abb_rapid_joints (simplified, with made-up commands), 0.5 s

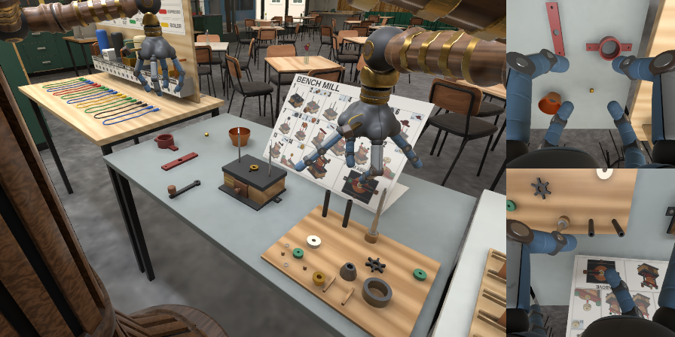R joints 69 75 -106 121 69 -84 11, 542 -312 973, 0 0 -100, 71 70 0, 64, tips 0 -39 170, 146 0 158, 0 45 177, -146 0 157. L joints 88 70 -92 124 71 -99 -11, 500 460 1049, 0 0 -100, -71 71 0, 88, tips 0 54 179, 54 0 179, 0 -54 179, -53 0 179. Torso joints 460. Base. Camera -72 -517 1343, 64 57 -52, 67 -74 0
T_ROB_R: MoveAbsJ [68.9,75.4,-106.1,121.0,69.0,-83.8,10.7], v10, fine, tool0;
T_ROB_R: g_MoveTo 64.5;
T_ROB_R: Set_thumb [0.0,-39.1,170.2];
T_ROB_R: Set_index [146.0,0.1,157.6];
T_ROB_R: Set_middle [-0.2,45.0,176.6];
T_ROB_R: Set_ring [-146.2,0.0,157.1];
T_ROB_L: MoveAbsJ [88.2,69.7,-92.4,123.6,71.5,-98.9,-10.7], v10, fine, tool0;
T_ROB_L: g_MoveTo 88.3;
T_ROB_L: Set_thumb [0.0,53.8,178.8];
T_ROB_L: Set_index [53.5,0.0,179.0];
T_ROB_L: Set_middle [0.0,-54.1,179.2];
T_ROB_L: Set_ring [-53.2,0.4,179.0];
Set_torso [459.6];
Set_base [0.0,0.0,0.0];

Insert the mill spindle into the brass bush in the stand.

T_ROB_R: MoveAbsJ [75.9,78.0,-104.5,117.8,72.3,-83.0,0.0], v200, fine, tool0;
T_ROB_R: g_MoveTo 50.1;
T_ROB_R: Set_thumb [0.0,-38.1,170.2];
T_ROB_R: Set_index [145.4,0.1,157.9];
T_ROB_R: Set_middle [-0.2,34.8,164.2];
T_ROB_R: Set_ring [-146.1,0.0,157.2];
T_ROB_L: MoveAbsJ [88.1,69.7,-92.5,123.5,71.4,-98.9,-10.7], v10, fine, tool0;
T_ROB_L: g_MoveTo 88.1;
T_ROB_L: Set_thumb [0.0,53.9,178.8];
T_ROB_L: Set_index [53.4,0.0,179.0];
T_ROB_L: Set_middle [0.0,-53.8,179.1];
T_ROB_L: Set_ring [-53.5,0.4,179.0];
Set_base [0.1,0.1,0.0];
